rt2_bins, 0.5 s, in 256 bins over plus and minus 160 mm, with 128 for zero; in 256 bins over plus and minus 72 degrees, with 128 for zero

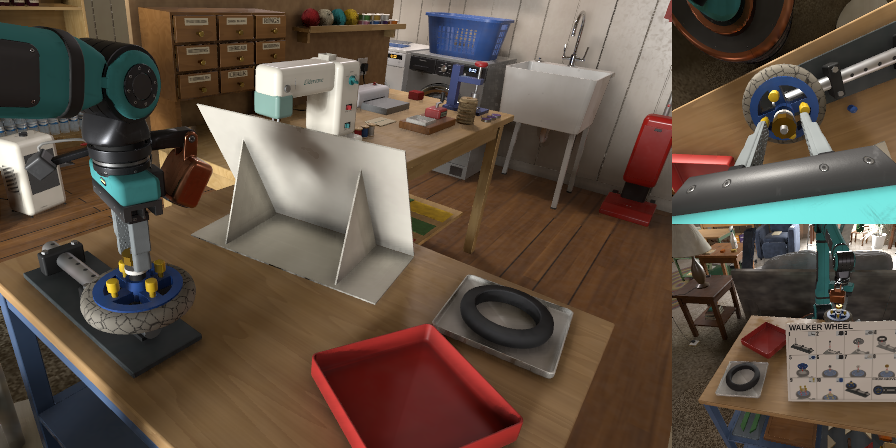R 382 247 148, -1 -1 -100, -22 98 0, 45. Camera 337 -352 488, 45 77 -45, 88 -47 7

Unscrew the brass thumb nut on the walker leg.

0 128 128 128 128 128 25 150
